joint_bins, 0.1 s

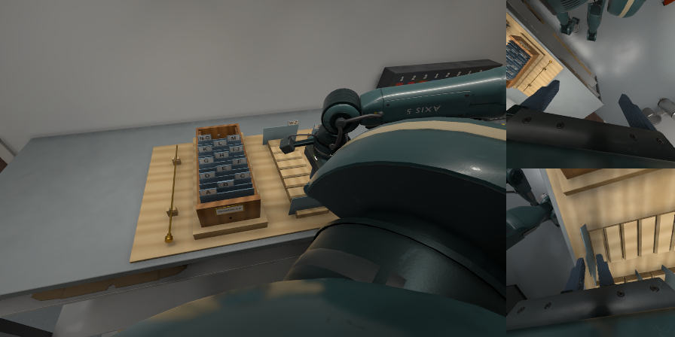R joints 63 117 -79 142 -93 72 -28, 208 -405 99, 0 0 -100, 82 -58 0, 22. L joints 164 32 -117 88 -31 110 -128, 311 167 513, 0 0 -100, 0 100 0, 110. Torso joints 426. Base. Head -46 44. Camera 86 -59 497, 49 -52 -70, -72 -69 0

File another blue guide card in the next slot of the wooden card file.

126 126 124 127 123 124 130 0 128 128 128 128 128 128 128 255 128 128 128 128 128 128
